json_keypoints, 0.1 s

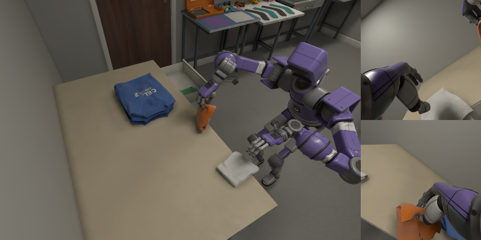R 641 -162 967, 0 0 -100, 100 -1 0, 8, tips 11 36 123, 22 59 125, 4 60 125, -13 56 122. L 582 150 903, 71 0 -71, -71 0 -71, 56, tips 14 -12 125, 21 -82 125, 4 -82 125, -13 -83 121. Base. Camera 1154 462 1697, -34 -59 -73, -87 49 2
{"right": {"points": [641.8, -161.9, 1086.9, 627.4, -161.8, 966.9, 655.5, -161.9, 966.9], "thumb": [10.7, 36.4, 123.3], "index": [22.0, 59.0, 125.0], "middle": [4.0, 60.0, 125.2], "ring": [-12.7, 55.8, 122.1]}, "left": {"points": [497.0, 150.5, 988.1, 555.1, 150.2, 876.5, 608.5, 150.3, 929.9], "thumb": [14.5, -11.7, 124.5], "index": [21.5, -82.1, 125.3], "middle": [3.6, -82.4, 125.3], "ring": [-12.6, -82.9, 121.4]}, "base": [0.0, 0.0, 0.000]}

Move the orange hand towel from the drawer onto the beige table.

{"right": {"points": [641.9, -161.9, 1087.4, 631.6, -161.8, 967.4, 651.7, -162.0, 967.4], "thumb": [16.8, 55.1, 116.2], "index": [20.6, 48.6, 121.3], "middle": [4.3, 53.4, 122.6], "ring": [-12.5, 54.2, 121.4]}, "left": {"points": [493.6, 151.8, 984.5, 551.7, 151.1, 872.5, 606.4, 151.4, 928.0], "thumb": [15.5, -10.2, 124.5], "index": [21.5, -83.6, 125.3], "middle": [3.6, -83.9, 125.3], "ring": [-12.6, -84.4, 121.4]}, "base": [0.0, -0.2, 0.000]}
